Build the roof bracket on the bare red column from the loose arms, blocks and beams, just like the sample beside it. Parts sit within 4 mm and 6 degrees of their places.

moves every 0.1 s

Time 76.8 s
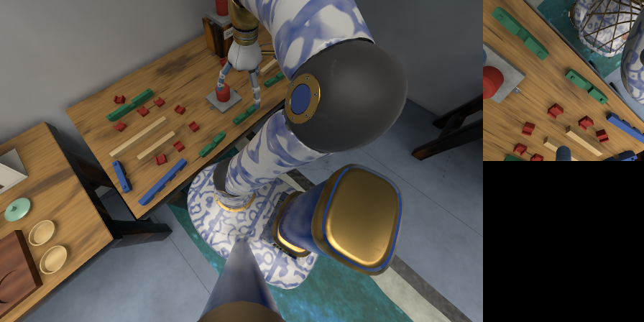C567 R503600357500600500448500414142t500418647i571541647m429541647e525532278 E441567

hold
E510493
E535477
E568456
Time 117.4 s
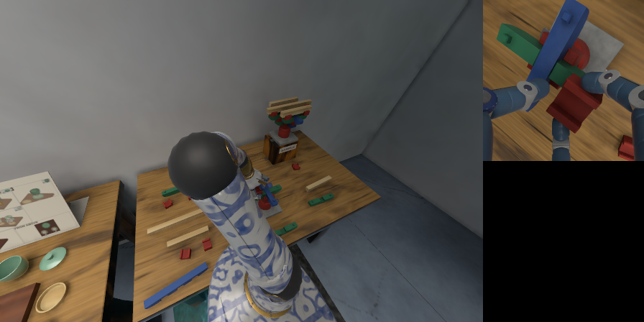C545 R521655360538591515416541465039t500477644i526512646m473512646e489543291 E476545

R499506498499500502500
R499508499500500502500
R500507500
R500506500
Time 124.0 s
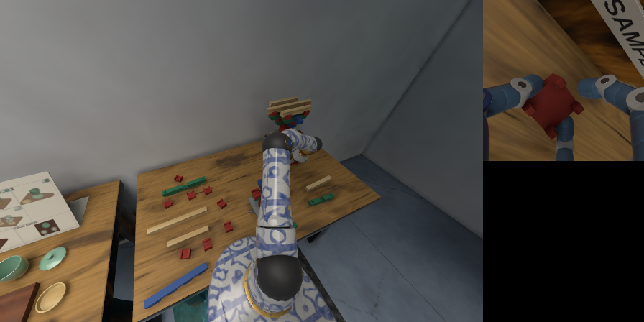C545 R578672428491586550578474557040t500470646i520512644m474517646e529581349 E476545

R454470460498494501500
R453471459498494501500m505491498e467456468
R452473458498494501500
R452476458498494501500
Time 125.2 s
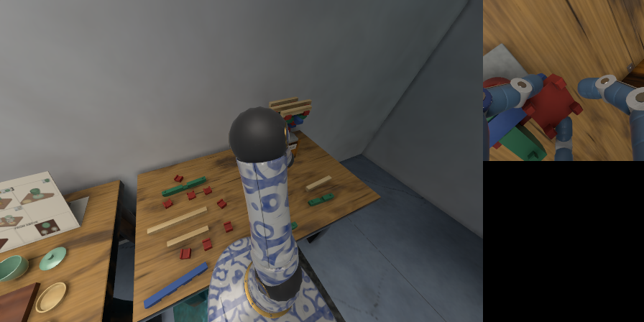C545 R525654381481587546565476572041t500470646i520512644m473516647e509541305 E476545

hold
hold
hold
R500503500501498500500
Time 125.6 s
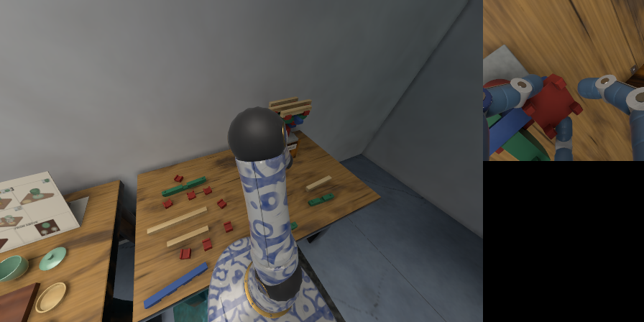C545 R525655381481587545565477573041t500470646i520512644m473516647e508541305 E476545

R500505501501496499500
R501506501
R500506501
R500507499
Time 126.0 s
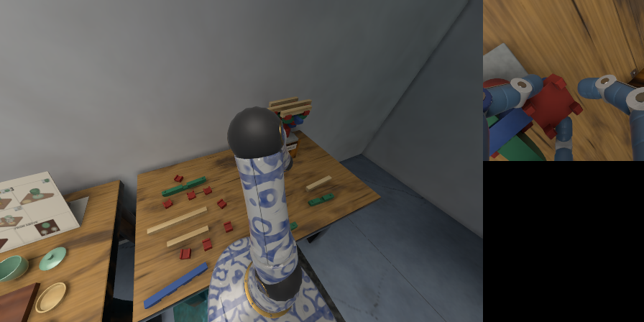C545 R525658381480587545562475575041t500470646i520512644m473516647e508542308 E476545

R500506499
R500504500
R500503500
hold
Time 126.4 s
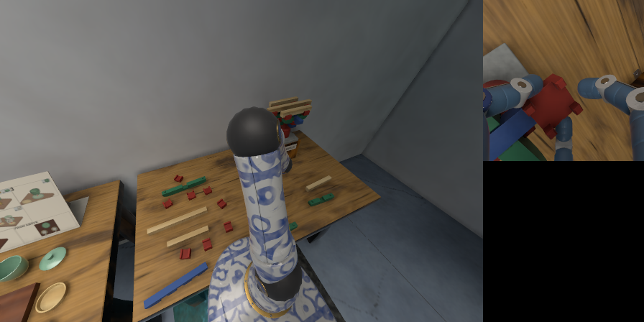C545 R525660381480587545562475575041t500470646i520512644m473516647e507543310 E476545

hold
hold
Rt500503500m503496499
R501499501t500499500m501500500
Ri501501500m499500500
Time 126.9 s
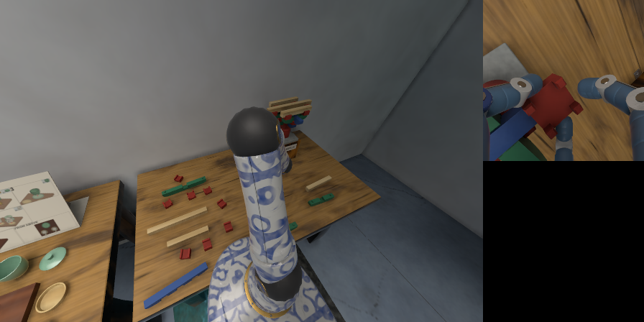C545 R525660381480587545562475575042t500469646i520512644m473517647e508543310 E476545

Rt500499500i502501500m498500500
R500499500t500498500i503502500m497501500
R500496500t500497500i503502500m497501500
R500485500501500500500t500491500i511506501m493504500
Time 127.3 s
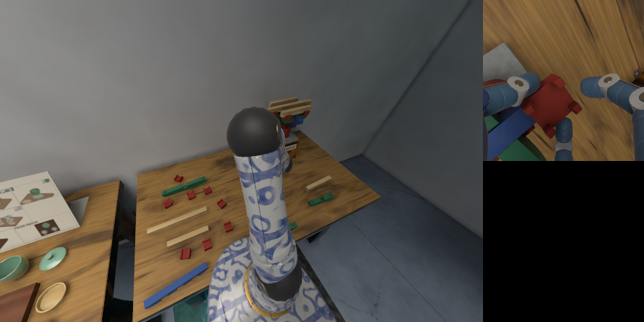C545 R525660381480587545562475575046t500467646i522513644m471518647e508543309 E476545

R497473500t500487500i516509502m489506500
R484466500499498499500i514508502m491505500
R467467501496496498500i509505501
R450481502494493497500e485497481
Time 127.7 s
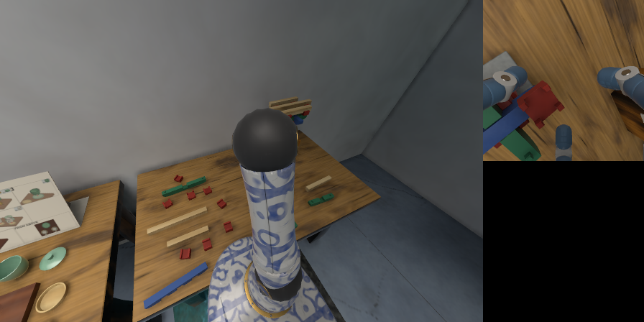C545 R518646381480588543559476577075t500454646i538522647m460523647e510537297 E476545

R440498502493491496500e470506497
R436510502492489496500e461512506
R436516501492488495500e457517510
R438521501492488495500e456522512
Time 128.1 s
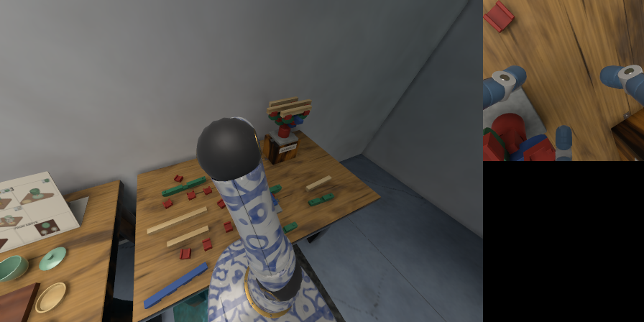C545 R496648381480593532548480586077t500454646i540523647m460524647e495542298 E476545

R439525501492488495500e456525513
R440528501492488494500
R441530502493488494500
R442531501493488494500
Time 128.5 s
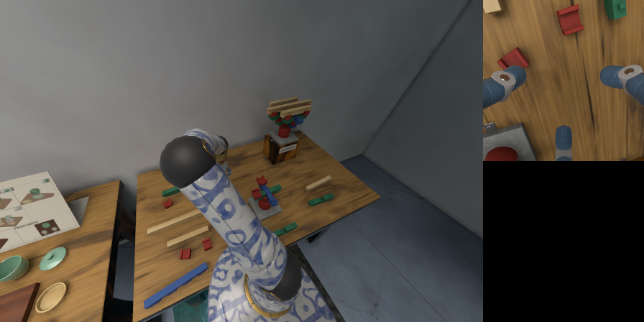C545 R470659381485597517530488595077t500454646i540523647m460524647e476555303 E476545

R442533501493488494500
R443534501494489494500
R444534502495489494500e469546511
R448532501495490495500e473547511
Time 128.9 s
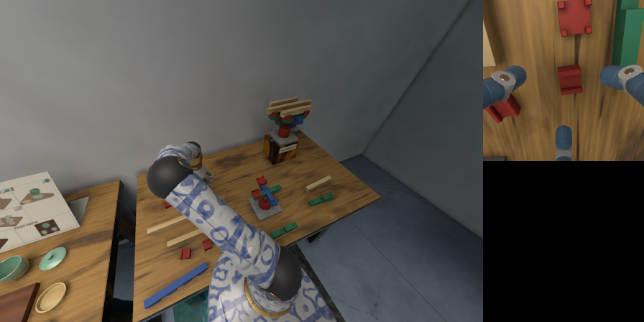C545 R446673380494600505513495599077t500454646i540523647m460524647e461573309 E476545

R455530501496492496500
R469525501498494498500
R481521501
R492511501500499501500
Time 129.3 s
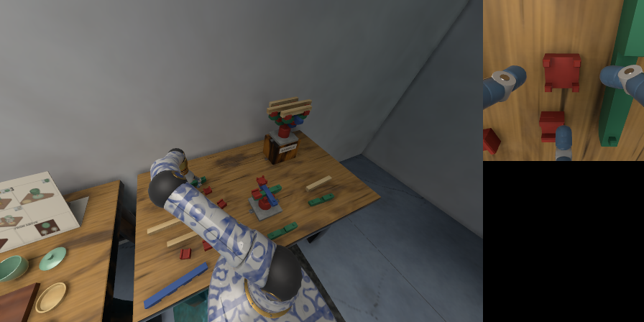C545 R429687380501600500502500600077t500454646i540523647m460524647e455588312 E476545

hold
hold
hold
hold
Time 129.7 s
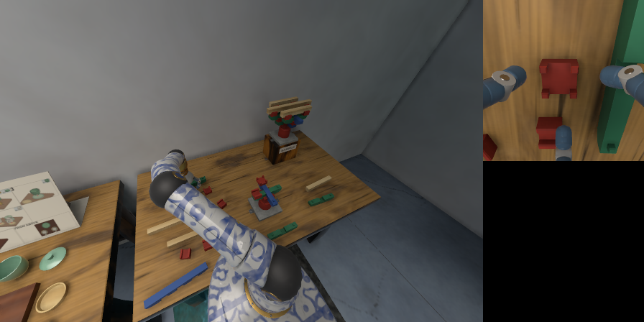C545 R428687380500600500502500600077t500454646i540523647m460524647e455589313 E476545

R500509498t500503500i498499500m502498500
R500519495t500508500i493496500m507496500
R500525496t500512500i490494500m510494500
R500523499t500512500i490494500m511494500
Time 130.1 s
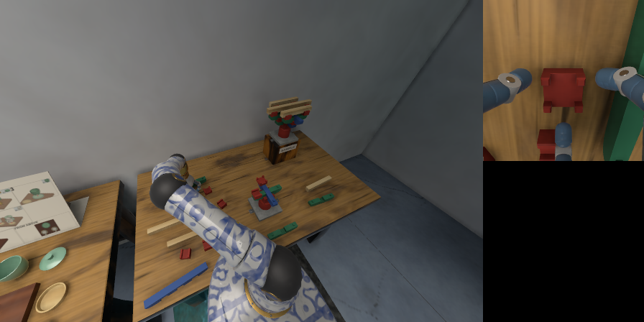C545 R428694379500600500502500600063t500461646i534520647m465520647e454592313 E476545

R501515500t500511500i490494500m511494500
Rt500503500i495497499m505497499
Rt500505498i493496497m507496497
Ri493495497
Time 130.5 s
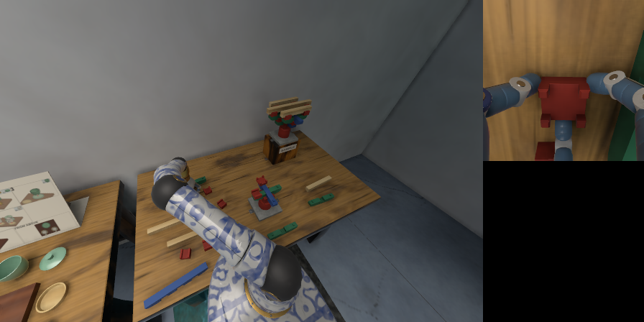C545 R428698379500600500502500600046t500469646i527516646m474515646e454594314 E476545

Rt500507498i493495498
Ri494494499m504497500
Rm502498500
Ri494493498
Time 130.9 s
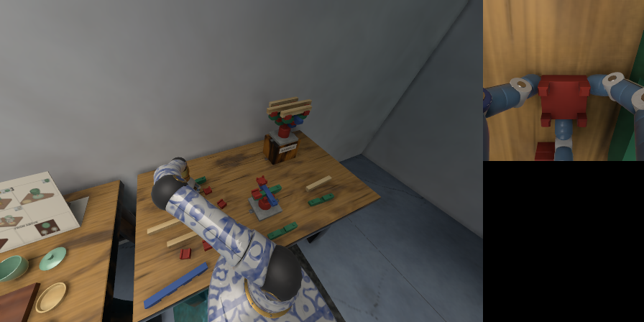C545 R428698379500600500502500600044t500470646i526516646m476514646e454594314 E476545

R500497500
R500486500
R503472500500501500500
R516460496i495492497m503498499e506470488
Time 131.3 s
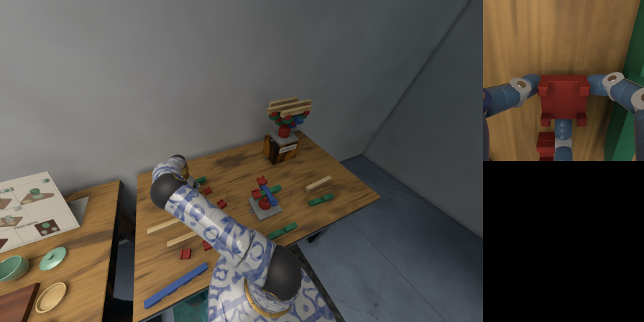C545 R428694379500600500502500600044t500469646i526516647m476514646e455590313 E476545

R532454492
R545456488500501500500
R553461486
R556466485499501499500i495492498m501499500
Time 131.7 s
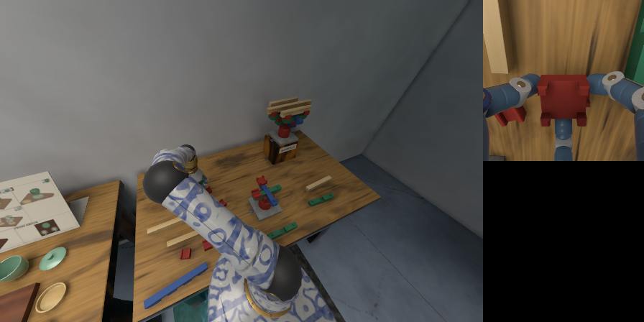C545 R445674375498600501504499600044t500469646i527515646m476514646e462570306 E476545

R557468485499501499500e526463486
R558469485e528466486
R559469484499502500500e530467487
R559471484
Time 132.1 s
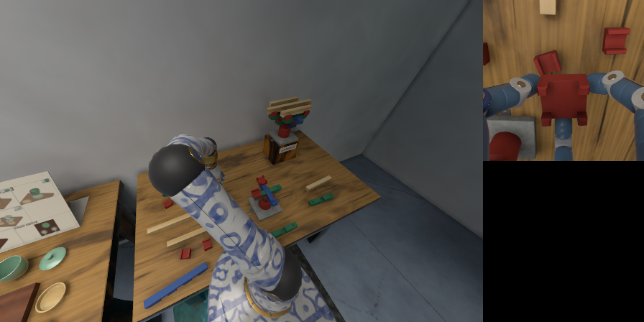C545 R470661369498600501505499600044t500469646i527515646m476514646e475554300 E476545

R560474484
R562478484498501499500
R562482484498502499500
R563487484
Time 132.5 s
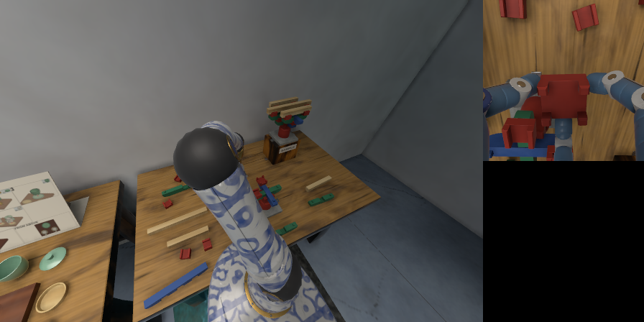C545 R492652363497600500507500600044t500469646i527515646m476514646e491543295 E476545

R564492483499501499500
R566499483e527491499
R565505484500501499500e522495504
R560508485500502499500e517498509
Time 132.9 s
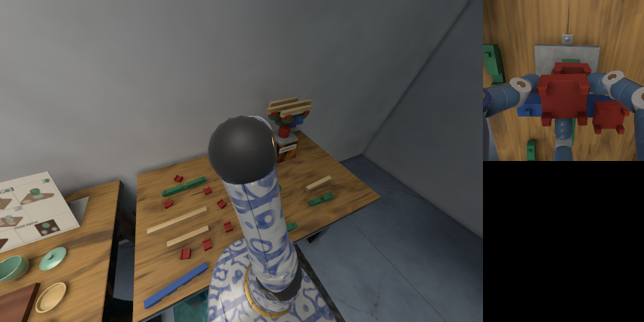C545 R522650356496600500508500600044t500469646i527515646m476514646e504538294 E476545

R552510486e513501513
R535515491
R519517496499500499500
R507511498i494493498m500498500
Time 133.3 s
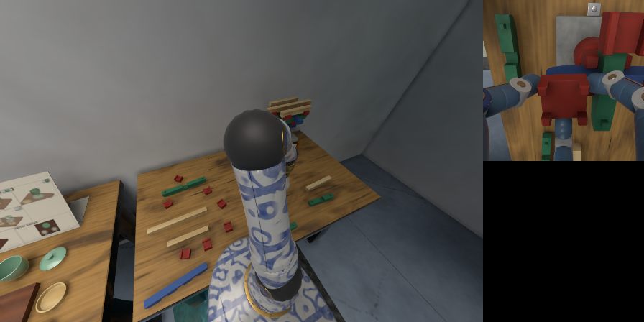C545 R537655352497600500510500600044t500469646i527515646m476514646e507539301 E476545

hold
R501500500
hold
hold
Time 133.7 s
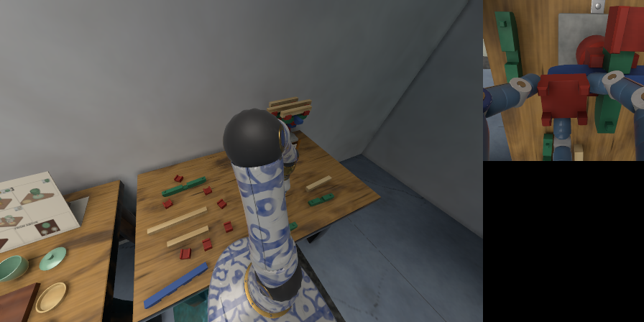C545 R538657352497600500510501600044t500469646i527515647m475513646e507540302 E476545

hold
Rm501500499
R500502500501501499500
R500505499501504498500
R500506499501504498500
